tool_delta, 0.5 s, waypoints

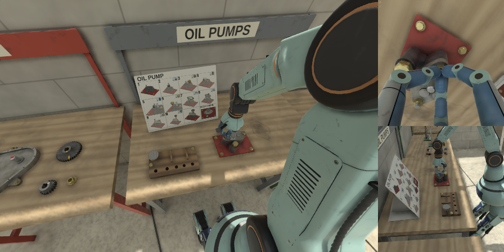R 186 550 371, 0 100 0, -18 0 98, 5, tips 0 -9 144, 9 5 144, -9 6 144. Base. Camera 633, 0 79 61, 100 0 0

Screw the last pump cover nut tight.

R500500503500500416516t500493503i503502502m496502503
